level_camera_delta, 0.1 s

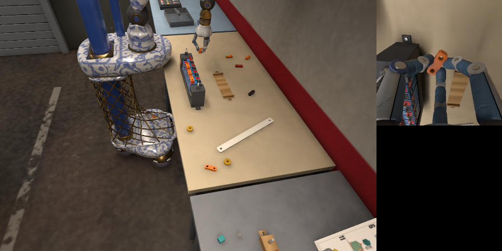R 96 641 1150, -4 100 2, 97 4 -26, 14, tips 0 -18 147, 9 9 144, -10 9 145. Base. Camera 1607, 2 75 66, 100 -3 0

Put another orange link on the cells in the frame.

R473466464500483503487t500511495i495493496m506493496
